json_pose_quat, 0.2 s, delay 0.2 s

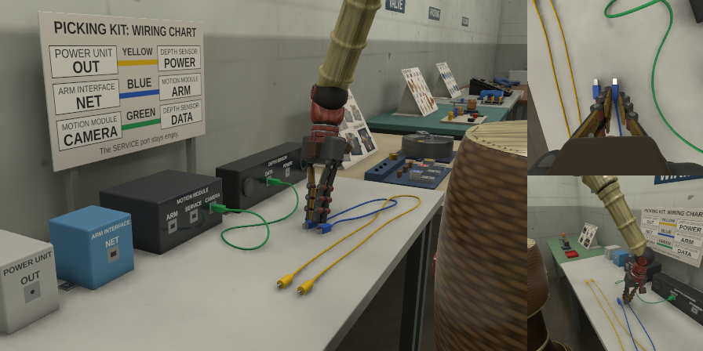R 536 -339 28, -4 30 -95, 96 -26 -12, 13. Base. Camera 95 666 405, 48 -84 -25, -87 -50 1
{"arm": {"position": [0.536, -0.339, 0.028], "rotation": [0.132, -0.789, -0.595, -0.076], "gripper": 0.013}, "base": [0.000, 0.000, 0.000]}

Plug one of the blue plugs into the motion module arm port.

{"arm": {"position": [0.536, -0.338, 0.042], "gripper": 0.000}}
